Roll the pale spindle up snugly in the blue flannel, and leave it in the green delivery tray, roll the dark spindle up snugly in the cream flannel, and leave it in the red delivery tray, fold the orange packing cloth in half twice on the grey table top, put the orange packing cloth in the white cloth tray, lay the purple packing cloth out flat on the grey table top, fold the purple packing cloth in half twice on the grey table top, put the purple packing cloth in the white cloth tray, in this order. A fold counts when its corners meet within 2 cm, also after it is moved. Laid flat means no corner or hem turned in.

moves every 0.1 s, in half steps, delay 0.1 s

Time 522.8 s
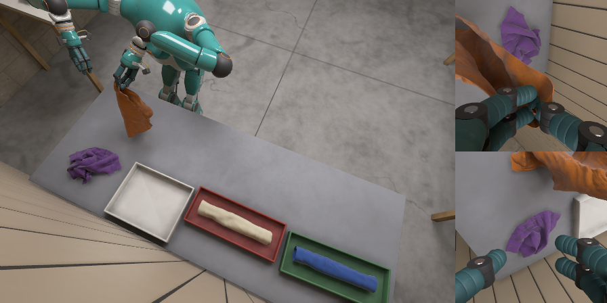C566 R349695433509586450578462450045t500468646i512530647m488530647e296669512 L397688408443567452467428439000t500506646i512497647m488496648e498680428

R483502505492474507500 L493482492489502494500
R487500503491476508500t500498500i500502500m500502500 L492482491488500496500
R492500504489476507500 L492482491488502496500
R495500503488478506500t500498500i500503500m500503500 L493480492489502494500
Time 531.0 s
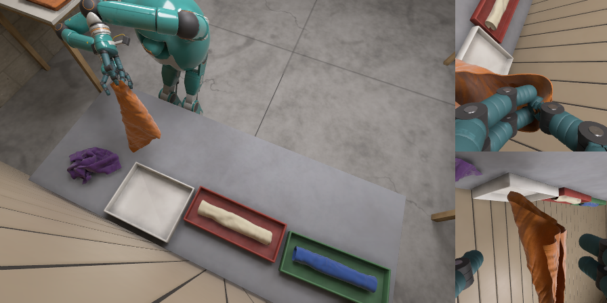C566 R375730436542526413590500543088t500446646i512552647m488552647e288727526 L412657386531553421503417445000t500506646i512497647m488497648e467645439

R509500502500502500500 L508500499500488503500
R507500501 L506498499500492503500
L501500498
L501500498500498500500
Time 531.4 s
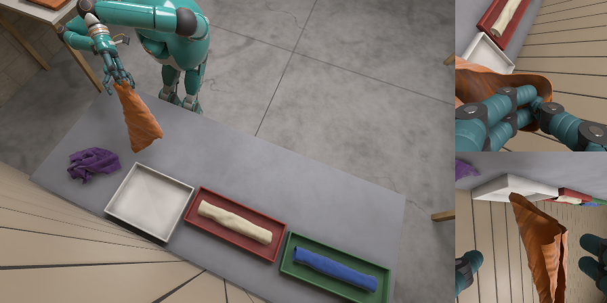C566 R377730436541526412591500542089t500446646i512552647m488552647e290729524 L414657386535555424510417445000t500506646i512497647m488497648e465643440

L500500500
hold
hold
hold
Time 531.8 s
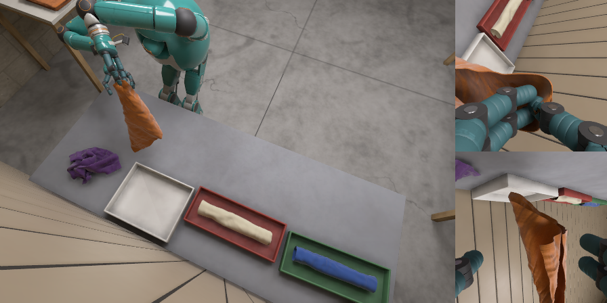C566 R377730436541526412591500542089t500446646i512552647m488552647e290729524 L414657386536555424510417445000t500506646i512497647m488497648e465643440

hold
hold
hold
hold
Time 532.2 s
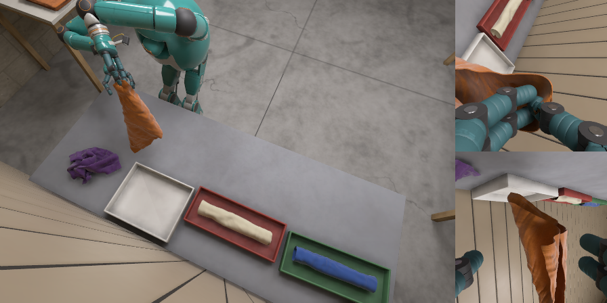C566 R377730436541526412591500542089t500446646i512552647m488552647e290729524 L414657386536555424509417445000t500506646i512497647m488497648e465643440

hold
hold
hold
R498500499500496500500
R497498495502492501500t500502500i500498500m500498500
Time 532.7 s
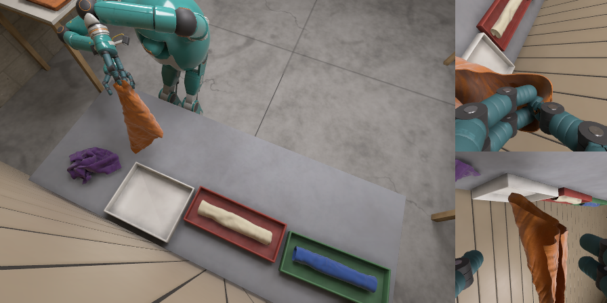C566 R377730436541526412591500542089t500446646i512552647m488552647e290729524 L414657386536555424509417445000t500506646i512497647m488497648e465643440

R493496489502486501500t500505500
R493494487502482501500t500503500
R491492482502478501500t500502500
R491490480502476501500t500506500i500495500m500495500
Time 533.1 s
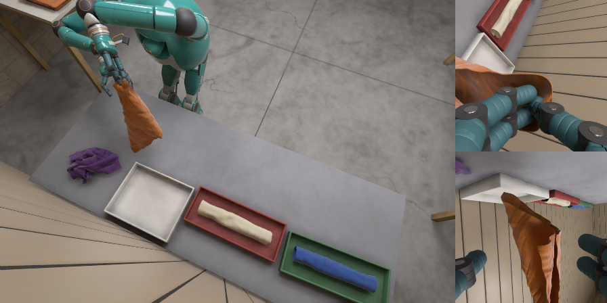C566 R376729434550527418585500552084t500450646i512551647m488551647e287722525 L414657386536555424510417445000t500506646i512497647m488497648e465643440

R488492480502476501500t500502500i500496500m500496500
R489492481503476503500t500502500i500496500
R491492485503478503500t500501500i500497500m500497500
R493492487502484501500
